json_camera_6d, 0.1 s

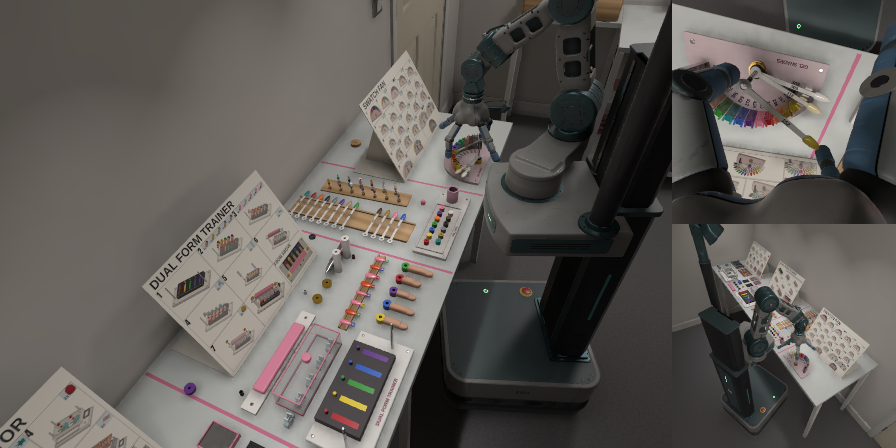R 422 -254 1442, 10 73 68, -86 41 -31, 132, tips 0 -75 157, 122 0 140, 0 76 158, -121 0 141. Base. Camera 1721, -10 -73 -68
{"arm": {"position": [0.422, -0.254, 1.442], "rotation": [0.508, 0.550, -0.663, -0.855, 0.414, -0.312], "gripper": 0.132, "thumb": [0.000, -0.075, 0.157], "index": [0.122, 0.000, 0.140], "middle": [0.000, 0.076, 0.158], "ring": [-0.121, 0.000, 0.141]}, "base": [0.000, 0.000, 0.000]}

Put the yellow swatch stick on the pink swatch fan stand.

{"arm": {"position": [0.422, -0.249, 1.447], "rotation": [0.508, 0.551, -0.662, -0.855, 0.414, -0.312], "gripper": 0.129, "thumb": [0.000, -0.074, 0.157], "index": [0.122, 0.000, 0.140], "middle": [0.000, 0.074, 0.157], "ring": [-0.122, 0.000, 0.140]}, "base": [0.000, 0.000, 0.000]}
